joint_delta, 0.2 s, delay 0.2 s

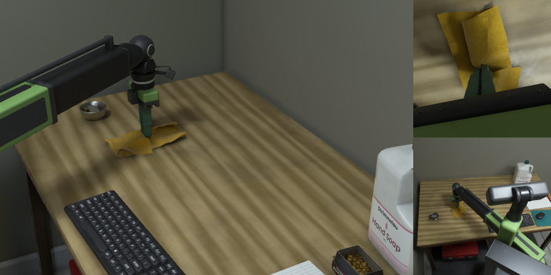R joints -71 267 1 -90 31, 291 743 29, 0 0 -100, 65 -76 0, 3. Torso joints 460. Camera 886 -944 948, -21 86 -47, 97 23 -1

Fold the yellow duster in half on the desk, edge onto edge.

R493507500501507528
